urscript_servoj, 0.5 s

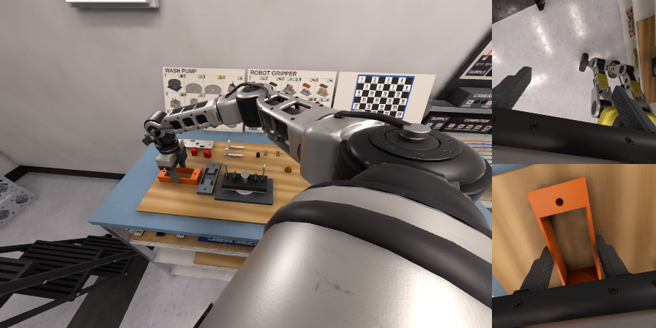R joints 79 33 -97 66 -93 75 1, 547 -226 39, 0 0 -100, 55 -84 0, 55. L joints 14 120 12 114 128 -101 27, 288 365 387, 0 0 -100, 0 -100 0, 110. Torso joints 444. Base. Head -51 45. Camera 92 -63 500, 45 -55 -70, -77 -63 0
servoj([1.3809, 0.5694, -1.6930, 1.1514, -1.6299, 1.3005, 0.0218]) # right
rq_move(127) # right
servoj([0.2522, 2.0887, 0.2138, 1.9874, 2.2408, -1.7635, 0.4748]) # left
rq_move(0) # left
set_torso([0.444])
set_base([0.000, 0.000, 0.0000])
set_head([-0.8848, 0.7810])

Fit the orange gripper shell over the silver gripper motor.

servoj([1.4684, 0.7401, -1.6743, 1.3779, -1.6143, 1.3859, 0.0682]) # right
rq_move(150) # right
servoj([0.2540, 2.0888, 0.2139, 1.9888, 2.2414, -1.7639, 0.4760]) # left
